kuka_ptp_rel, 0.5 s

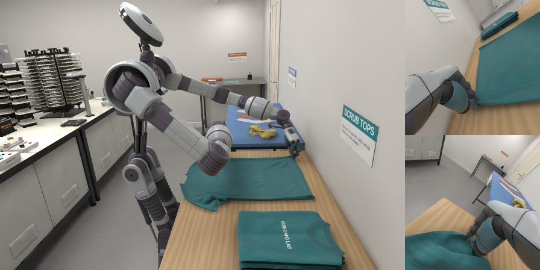R joints 58 13 -91 107 46 -55 4, 344 276 27, 0 0 -100, -1 100 0, 0, tips 21 42 152, 30 59 154, 5 55 152. L joints 70 38 -79 57 121 -46 -75, 816 228 35, 11 -13 -99, -36 92 -16, 0, tips 20 -50 154, 30 -63 155, 7 -61 154. Torso joints 558. Base. Camera 482 -1335 763, -13 93 -35, 99 12 -7

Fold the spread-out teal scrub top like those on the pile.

R: PTP_REL {A1 0.78, A2 -3.65, A3 -0.93, A4 -1.33, A5 2.04, A6 -0.94, A7 -2.26}
L: PTP_REL {A1 -0.02, A2 -0.05, A3 -0.01, A4 -0.07, A5 0.00, A6 -0.01, A7 -0.01}
